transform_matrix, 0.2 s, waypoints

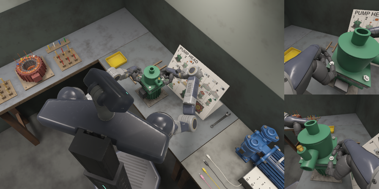R 535 -98 171, -45 51 -73, 74 67 1, 10, tips 18 29 106, 17 65 107, 7 43 74, -10 40 66, -22 39 60. L 515 36 171, 8 -57 -82, -99 -11 -1, 1, tips 19 -35 107, 18 -59 108, 6 -44 63, -10 -41 57, -22 -41 51. Base. Camera -329 -306 1466, 48 19 -86, 33 -94 -3
right matrix: -0.494 0.741 -0.455 0.535 0.538 0.672 0.510 -0.098 0.683 0.007 -0.731 0.171; gripper: 0.010; thumb: 0.018 0.029 0.106; index: 0.017 0.065 0.107; middle: 0.007 0.043 0.074; ring: -0.010 0.040 0.066; little: -0.022 0.039 0.060
left matrix: 0.084 -0.994 0.076 0.515 -0.813 -0.112 -0.571 0.036 0.576 -0.014 -0.817 0.171; gripper: 0.001; thumb: 0.019 -0.035 0.107; index: 0.018 -0.059 0.108; middle: 0.006 -0.044 0.063; ring: -0.010 -0.041 0.057; little: -0.022 -0.041 0.051
base: 0.000 0.000 0.000

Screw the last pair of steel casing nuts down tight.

right matrix: -0.474 0.759 -0.445 0.535 0.555 0.651 0.518 -0.099 0.683 -0.002 -0.730 0.170; gripper: 0.011; thumb: 0.017 0.029 0.105; index: 0.016 0.066 0.109; little: -0.021 0.039 0.059
left matrix: 0.009 -1.000 0.007 0.513 -0.818 -0.012 -0.575 0.035 0.575 -0.001 -0.818 0.169; gripper: 0.000; thumb: 0.021 -0.059 0.089; index: 0.024 -0.034 0.090; ring: -0.010 -0.042 0.056; little: -0.021 -0.041 0.052
